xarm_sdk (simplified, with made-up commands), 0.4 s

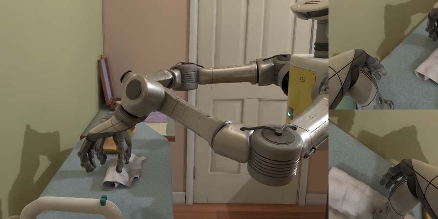R 731 48 928, 0 0 -100, 99 -12 0, 56, tips 13 14 134, 25 87 135, 7 87 135, -11 88 132. L 739 261 987, 0 0 -100, -97 26 0, 58, tips 12 -14 134, 25 -88 135, 7 -88 136, -11 -88 131. Base. Camera 641 1278 1367, -5 -97 -22, -100 5 1
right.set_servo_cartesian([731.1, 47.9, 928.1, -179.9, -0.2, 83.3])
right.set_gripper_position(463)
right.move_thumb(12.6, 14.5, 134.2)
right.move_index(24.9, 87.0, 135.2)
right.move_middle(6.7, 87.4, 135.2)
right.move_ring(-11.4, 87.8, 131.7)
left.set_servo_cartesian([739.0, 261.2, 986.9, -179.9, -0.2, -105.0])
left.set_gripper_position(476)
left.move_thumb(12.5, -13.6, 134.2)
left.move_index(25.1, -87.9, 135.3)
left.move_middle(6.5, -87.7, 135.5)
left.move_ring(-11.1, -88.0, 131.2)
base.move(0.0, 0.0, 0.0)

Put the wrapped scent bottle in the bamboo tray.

right.set_servo_cartesian([730.1, 48.4, 898.6, -179.9, -0.3, 83.3])
right.set_gripper_position(308)
right.move_thumb(13.0, 16.4, 134.3)
right.move_index(24.9, 69.8, 135.2)
right.move_middle(6.6, 70.2, 135.2)
right.move_ring(-11.4, 72.7, 131.8)
left.set_servo_cartesian([739.0, 260.8, 986.9, -179.9, -0.2, -105.0])
left.set_gripper_position(472)
left.move_thumb(12.7, -13.9, 134.0)
left.move_middle(6.4, -87.9, 134.9)
left.move_ring(-11.1, -87.9, 131.1)
